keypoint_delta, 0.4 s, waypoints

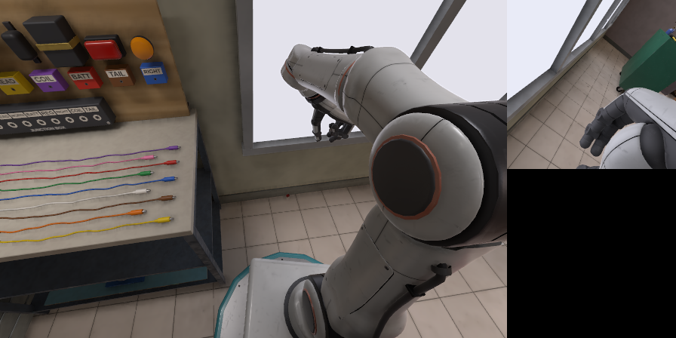R 253 486 528, 2 100 -1, 99 -2 14, 23, tips 21 44 177, 33 89 178, 9 89 178, -14 57 94, -30 56 85. Base. Head 5 52. Camera 1275, 0 79 62, 100 0 0

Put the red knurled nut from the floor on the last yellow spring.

R499600500497499499505499501t500499500i500500501m500500500r500500500l501500500 B500500500 E499500
